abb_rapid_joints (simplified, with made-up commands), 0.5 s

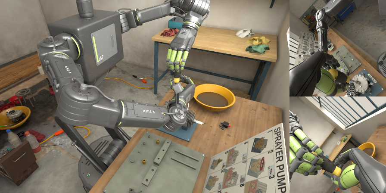R joints 88 36 -114 83 21 55 148, 444 0 1076, -70 71 1, 71 70 0, 20, tips 16 28 124, 24 63 125, 6 63 125, -10 42 56, -22 41 51. L joints 106 28 -89 91 127 -69 -39, 433 3 1139, 0 0 -100, 18 98 0, 47, tips 14 -16 124, 20 -78 125, 4 -78 125, -13 -78 121, -28 -80 110. Torso joints 447. Base. Camera 627 -635 1476, -37 71 -60, 89 45 -2
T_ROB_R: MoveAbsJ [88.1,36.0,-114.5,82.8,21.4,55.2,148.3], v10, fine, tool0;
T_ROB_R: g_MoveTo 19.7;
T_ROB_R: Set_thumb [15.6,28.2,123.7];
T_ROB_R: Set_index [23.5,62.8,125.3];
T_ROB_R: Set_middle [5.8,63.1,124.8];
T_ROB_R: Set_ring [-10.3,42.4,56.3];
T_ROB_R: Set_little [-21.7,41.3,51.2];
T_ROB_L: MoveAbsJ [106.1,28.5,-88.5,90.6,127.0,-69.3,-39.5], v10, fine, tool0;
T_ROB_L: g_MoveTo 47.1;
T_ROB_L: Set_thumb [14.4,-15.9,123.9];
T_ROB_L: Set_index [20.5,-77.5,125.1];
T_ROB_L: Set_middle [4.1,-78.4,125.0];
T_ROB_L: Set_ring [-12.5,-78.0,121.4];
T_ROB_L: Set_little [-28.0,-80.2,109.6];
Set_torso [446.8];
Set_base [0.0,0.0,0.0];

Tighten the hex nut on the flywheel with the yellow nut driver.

T_ROB_R: MoveAbsJ [88.2,36.0,-114.4,82.9,21.4,55.2,148.4], v10, fine, tool0;
T_ROB_R: g_MoveTo 4.9;
T_ROB_R: Set_thumb [17.7,53.8,114.0];
T_ROB_R: Set_index [21.3,47.6,120.1];
T_ROB_R: Set_middle [5.5,51.0,119.7];
T_ROB_R: Set_ring [-10.6,42.6,56.0];
T_ROB_R: Set_little [-21.1,40.9,51.6];
T_ROB_L: MoveAbsJ [111.4,31.3,-93.7,97.2,122.0,-60.3,-21.8], v60, fine, tool0;
T_ROB_L: g_MoveTo 46.2;
T_ROB_L: Set_thumb [14.5,-16.2,123.9];
T_ROB_L: Set_index [20.7,-78.2,125.0];
T_ROB_L: Set_middle [4.3,-77.1,125.0];
T_ROB_L: Set_ring [-12.3,-78.1,121.5];
T_ROB_L: Set_little [-27.8,-80.3,109.6];
Set_torso [445.5];
